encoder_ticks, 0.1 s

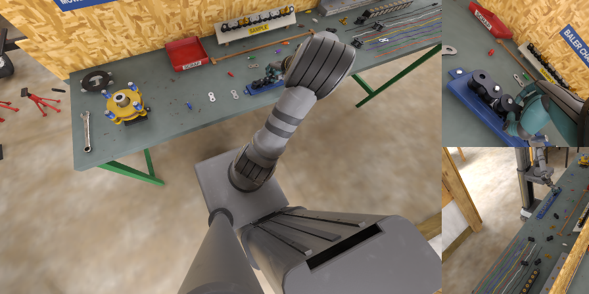R joints 55 23 4 105 50 39 -88, 424 -292 36, 3 3 -100, 100 1 4, 10, tips 14 23 91, 16 53 92, 6 38 53. Torso joints 513. Base. Camera -9 137 579, 34 -14 -93, -37 -93 0
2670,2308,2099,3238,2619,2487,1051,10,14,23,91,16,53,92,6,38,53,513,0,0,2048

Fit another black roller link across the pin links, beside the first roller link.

2670,2311,2099,3236,2620,2486,1050,0,15,30,88,16,46,89,6,38,53,513,0,0,2048
